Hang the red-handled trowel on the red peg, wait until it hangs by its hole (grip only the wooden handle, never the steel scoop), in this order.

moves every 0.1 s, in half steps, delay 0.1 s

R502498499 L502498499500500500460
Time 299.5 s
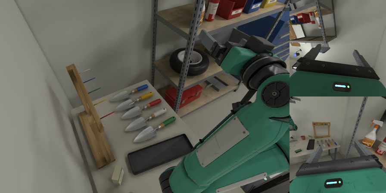C548 R681593465401511497493471596110e766670440 L549558351484508598405473487110e526639284

L498506510496496497460
L492518527492490493460
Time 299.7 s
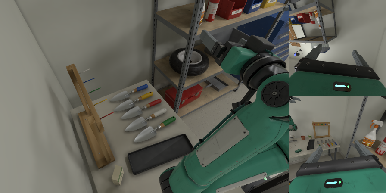C548 R681593465401511497493471596110e766670441 L549558351484508598405473487093e526639284

L485534549485482488476
L477548568480474483500
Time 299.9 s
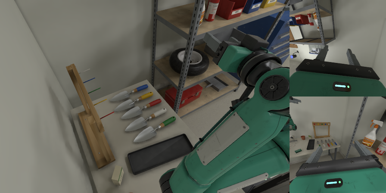C548 R681593465401511496493471596110e766670441 L548561355480513597404476483058e526638282

L473564577480468479500e500444453
L468574578480464474500e491444475
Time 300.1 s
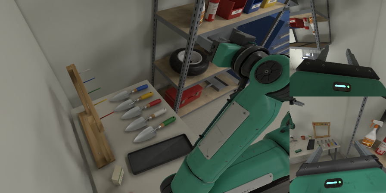C548 R681593465401511497493471596110e766670441 L545567363471522593405480475058e526634277

L465582575482462474500e484454513
L460592575484458470500e479476554
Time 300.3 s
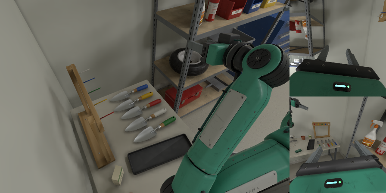C548 R681593465401511497493471596110e766670441 L541575371461532587408487464058e526628274

R501500497 L459602573486454469500e477504585
L462606570488454468500
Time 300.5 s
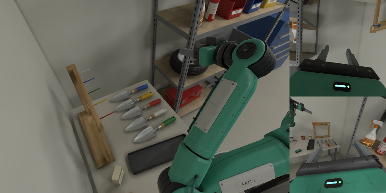C548 R681593465401511497493471596110e766670441 L537585379453541578413495450058e523625279

L465608566490454469500e489524587
L469610561491454471500e491506565
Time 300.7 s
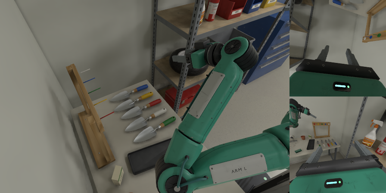C548 R681593465401511497493472596110e766670440 L532599388444552565425503433058e521628293

L472614558491456475500e492486549
L475616556491456478500e489476544
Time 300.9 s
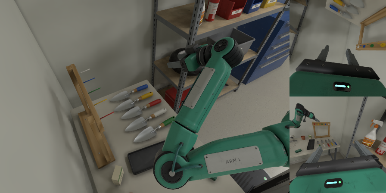C548 R681593465401511497493472596110e766670440 L530608393441558556435506425058e521628295

L479618554492456480500e491474552
L482620552492458481500e494472562
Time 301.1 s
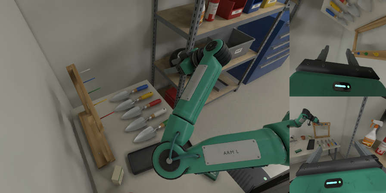C548 R681593465401511497493471596110e766670440 L527621399437564544448508415058e520626300

L485622549492458484500e496472570
L487620545490458489500e499474575
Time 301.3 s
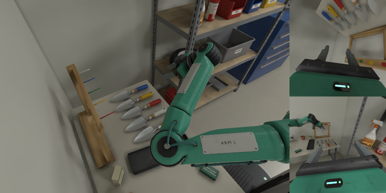C548 R681593465401511497493472596110e766671441 L524637406435570530466508406058e519622309

L491622543489456492500e504474588
L496622540489456497500e509472599
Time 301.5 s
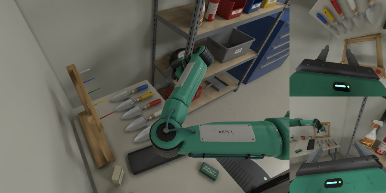C548 R681593465401511497493472596110e766670440 L523647410433572520477505403058e519620314

L497622538489456501500e516474609
L499620537491454505500e527478617
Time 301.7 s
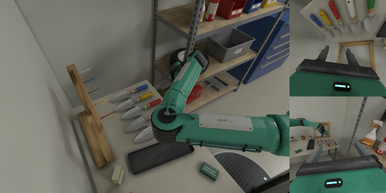C548 R681593465401511497493472596110e766671440 L523660414431572505494501400058e519617324

L501618531490452507500e539490622
L503606528492454511500e550496625
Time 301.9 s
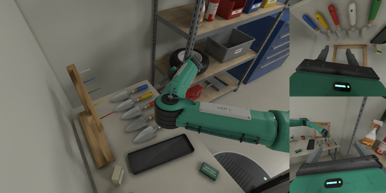C548 R681593465401511497493472596110e766671441 L522673418430570491511498401058e522615336

L504592525494458514500e554524607
L503570523496462518500e554546587
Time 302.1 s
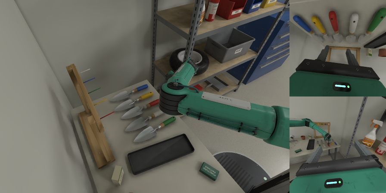C548 R681593465401511497493472596110e766671440 L522686422429565474531496405058e530616354

L505554518499468516500e550548569
L506536511499476512500e539536548
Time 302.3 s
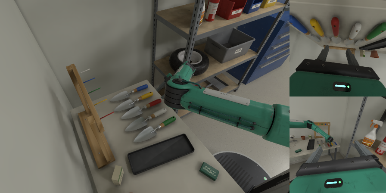C548 R681593465401511497493472596110e766671440 L523692424428560465543498410058e535621362

L505520504501486506500
L503508501502494504500
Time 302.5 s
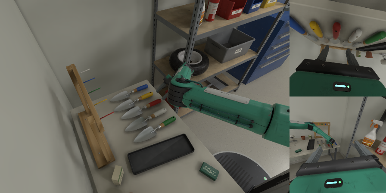C548 R681593465401511497493472596110e766671441 L523694425429558460548499412058e538624365

hold
hold
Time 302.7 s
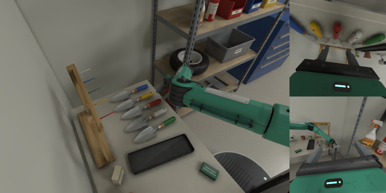C548 R681593465401511497493472596110e766671441 L523695425429558460549500413058e538624365

L499498498
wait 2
L500496496
hold
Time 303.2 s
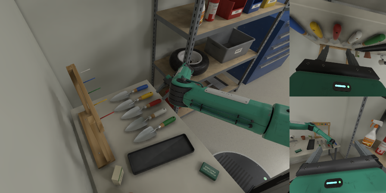C548 R681593465401511497493472596110e766671441 L523695425429558460549500413058e538624365

hold
hold
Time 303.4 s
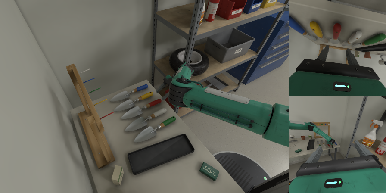C548 R681593465401511496493472596110e766671441 L523694425429558460549500413058e538624365

L493510499
L485524501500502500500
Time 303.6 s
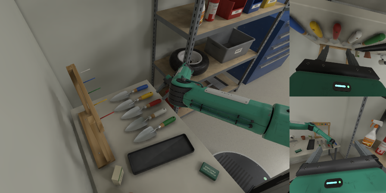C548 R681593465401511496493472596110e766671441 L523694425429558460549500413058e538624365

L478536500
L476544501500504500500
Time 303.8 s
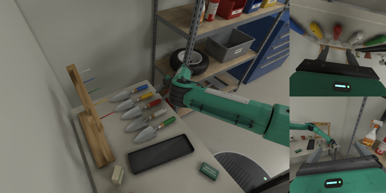C548 R681593465401511496493472596110e766671441 L522697425429558460549500413058e538625365

L477546499
L481546494500502500500
